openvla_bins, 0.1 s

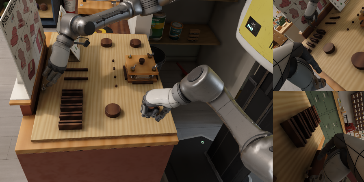R -341 -47 954, -62 61 49, 13 70 -70, 27, tips 14 21 134, 17 81 135, 6 47 80, -11 44 71. L 55 84 806, -11 72 69, 95 28 -14, 6, tips 16 -34 135, 17 -67 136, 7 -47 80, -11 -44 71. Base. Camera 735, 11 -72 -69

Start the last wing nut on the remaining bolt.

125 131 130 128 128 128 65 128 128 128 128 128 128 128 128 128 128 128 128 128 128 128 128 128 128 16 128 128 128 128 128 128 128 128 128 128 128 128 128 128 128
